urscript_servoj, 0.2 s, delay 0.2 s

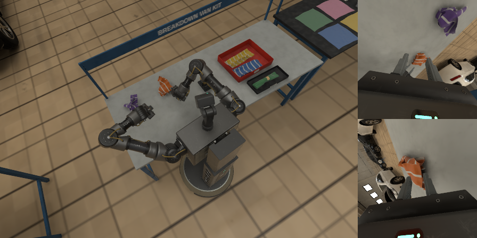R joints 113 -3 -130 113 -69 -44 120, 603 -76 64, 82 -1 -57, -57 1 -82, 30. L joints 135 45 -114 139 -56 -5 100, 474 201 199, 50 -29 -82, 87 17 47, 45. Torso joints 604. Base. Camera -284 329 1407, 41 -19 -89, -57 -82 -9
servoj([1.9663, -0.0553, -2.2716, 1.9784, -1.1973, -0.7664, 2.0981]) # right
rq_move(186) # right
servoj([2.3508, 0.7853, -1.9861, 2.4239, -0.9847, -0.0820, 1.7512]) # left
rq_move(151) # left
set_torso([0.604])
set_base([0.000, 0.000, 0.0000])

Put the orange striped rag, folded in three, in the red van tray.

servoj([1.8915, 0.0067, -2.2310, 1.8722, -1.1416, -0.7954, 1.9150]) # right
servoj([2.3520, 0.7884, -1.9861, 2.4261, -0.9849, -0.0815, 1.7507]) # left
